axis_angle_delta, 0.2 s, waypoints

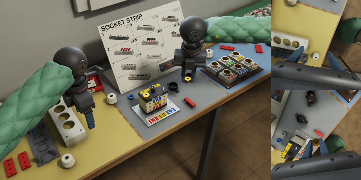R 730 -164 126, 0 0 -100, -60 -80 0, 22. L 714 247 157, 0 0 -100, -99 -11 0, 80. Camera 148 323 747, 68 -31 -67, -46 -89 -5

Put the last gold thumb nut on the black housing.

right position: 0.9 2.4 1.0; rotation: 0.00 0.00 1.00 24.0; gripper: 0.0
left position: 0.0 0.0 0.0
